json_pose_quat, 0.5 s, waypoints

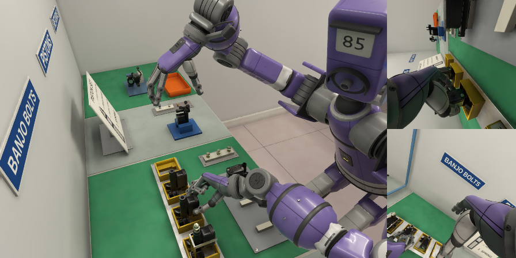R 586 -121 1182, 0 0 -100, 100 0 0, 96, tips 15 -12 123, 21 106 124, 4 106 125, -13 107 122. L 594 -22 874, 82 0 -57, 1 100 2, 35, tips 15 -21 125, 24 -69 125, 6 -72 126, -11 -43 55. Base. Camera 737 423 1491, -26 -76 -59, -93 36 -4
{"right": {"position": [0.586, -0.121, 1.182], "rotation": [0.000, 0.707, 0.707, 0.000], "gripper": 0.096, "thumb": [0.015, -0.012, 0.123], "index": [0.021, 0.106, 0.124], "middle": [0.004, 0.106, 0.125], "ring": [-0.013, 0.107, 0.122]}, "left": {"position": [0.594, -0.022, 0.874], "rotation": [0.462, 0.009, 0.887, 0.006], "gripper": 0.035, "thumb": [0.015, -0.021, 0.125], "index": [0.024, -0.069, 0.125], "middle": [0.006, -0.072, 0.126], "ring": [-0.011, -0.043, 0.055]}, "base": [0.000, 0.000, 0.000]}

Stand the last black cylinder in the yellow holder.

{"left": {"position": [0.537, -0.035, 0.913], "rotation": [0.333, 0.010, 0.943, 0.004], "gripper": 0.057, "thumb": [0.015, -0.011, 0.125], "index": [0.024, -0.083, 0.125], "middle": [0.006, -0.082, 0.125], "ring": [-0.010, -0.041, 0.066]}}
